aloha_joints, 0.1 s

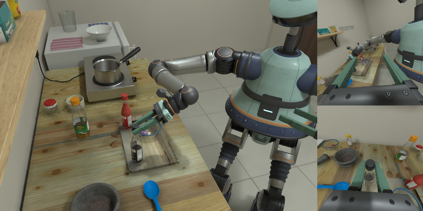R joints 74 62 -72 120 -157 104 90, 515 -401 199, 62 -63 -47, -72 -70 -1, 26. L joints 58 28 -23 90 -46 89 -59, 393 68 353, -39 -92 -7, -90 39 -21, 80. Torso joints 231. Camera 1074 18 808, -70 -40 -59, -49 87 -1
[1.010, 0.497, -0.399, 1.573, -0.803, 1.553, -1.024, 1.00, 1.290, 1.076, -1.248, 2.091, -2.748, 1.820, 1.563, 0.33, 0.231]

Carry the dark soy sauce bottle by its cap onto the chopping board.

[1.009, 0.497, -0.399, 1.573, -0.803, 1.553, -1.024, 1.00, 1.289, 1.075, -1.248, 2.092, -2.750, 1.821, 1.563, 0.00, 0.231]
